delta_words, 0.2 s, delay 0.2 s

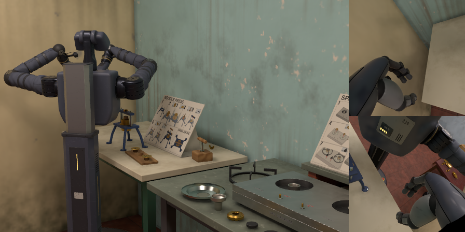R -423 398 3039, 0 100 0, -49 0 -87, 40, tips 15 19 124, 24 74 125, 7 74 125, -10 40 66, -21 39 60. L -624 389 3148, 0 100 0, -37 0 -93, 31, tips 15 -24 124, 24 -70 126, 6 -70 125, -10 -40 66, -21 -39 59. Base. Camera 1482, 0 19 98, 100 1 0

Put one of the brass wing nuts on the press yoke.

R right 1 up 1 near 2 tipaway 0 close 1t500500500i500500500m500500500r500500500l500500500 L right 2 up 1 near 1 tipaway 0 close 1t500500500i500501500r500500501l500500500 B504500487
